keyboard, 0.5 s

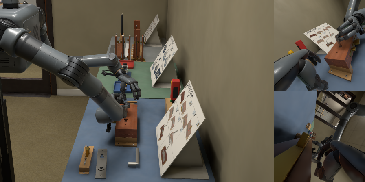R -33 698 1618, 80 11 59, -57 -16 81, 0, tips 17 32 108, 24 51 108, 6 45 63, -14 43 56. L -16 737 1773, 17 93 -32, -75 33 57, 64, tips 17 -6 124, 27 -87 125, 6 -87 124, -13 -40 67. Base. Camera 826, 1 37 93, 100 -3 0

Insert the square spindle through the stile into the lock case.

R> f3 thumb 0 4 -2 index -1 -3 -3
